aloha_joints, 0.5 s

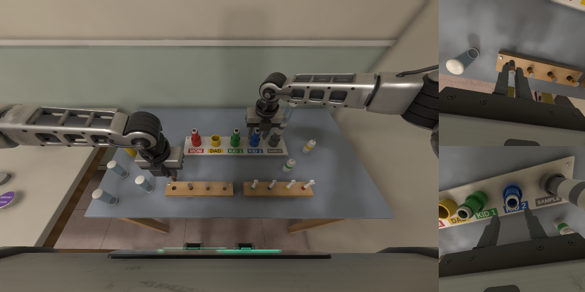R joints 83 33 -103 89 -96 73 -122, 474 -146 98, 1 0 -100, 0 -100 0, 46. L joints 78 48 -104 127 -110 77 -98, 314 156 102, 1 0 -100, 0 -100 0, 13. Torso joints 454. Base. Head 0 54. Camera 112 0 537, 58 0 -81, 0 -100 0
[1.366, 0.840, -1.807, 2.221, -1.927, 1.351, -1.705, 0.12, 1.448, 0.575, -1.794, 1.552, -1.683, 1.273, -2.130, 0.42, 0.454, 0.000, 0.000, 0.000, 0.001, 0.950]

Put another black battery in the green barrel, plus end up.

[1.458, 0.664, -1.691, 1.881, -1.718, 1.417, -1.910, 0.08, 1.436, 0.501, -1.806, 1.784, -1.761, 1.304, -1.813, 0.29, 0.454, 0.000, 0.000, 0.000, 0.001, 0.950]
